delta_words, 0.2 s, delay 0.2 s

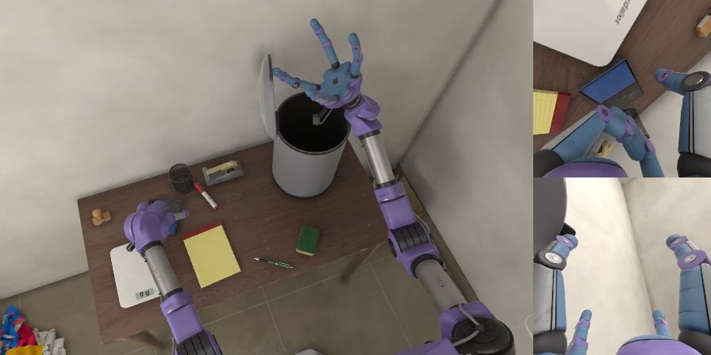R 132 761 737, -63 -78 4, 77 -63 -9, 195, tips 0 -110 179, 109 0 179, 0 109 179, -109 0 179. L -352 1366 555, -5 87 49, -99 2 -13, 150, tips 0 85 179, -26 0 112, 0 -85 179, 16 0 145. Camera 1434, 2 89 46, 100 -2 0

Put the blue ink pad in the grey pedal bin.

R right 0 tipaway 0t500500500i500500500m500500500r500500500 L left 2 down 18 near 6 tipaway 3 cw 13 tipleft 1 close 1t500500500i500500502m500501500r506500493
